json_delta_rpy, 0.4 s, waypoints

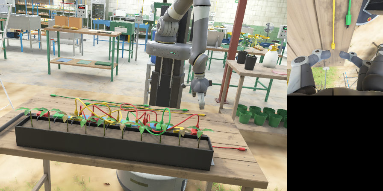R 292 337 62, -15 18 -97, -95 -31 9, 24, tips 0 -25 157, 30 125 157, 0 23 160, -30 125 157. Base. Camera 1640 534 572, -87 -36 -34, -41 91 9

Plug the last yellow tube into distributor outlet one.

{"arm": {"position": {"x": -0.2, "y": -1.7, "z": -59.7}, "rotation": {"roll": 0.2, "pitch": -0.1, "yaw": 0.7}, "thumb": {"thumb_x": 0.0, "thumb_y": -0.7, "thumb_z": 0.2}, "index": {"index_x": 0.0, "index_y": -0.6, "index_z": 0.1}, "middle": {"middle_x": 0.0, "middle_y": -0.2, "middle_z": -0.1}, "ring": {"ring_x": 0.0, "ring_y": 0.6, "ring_z": -0.6}}}
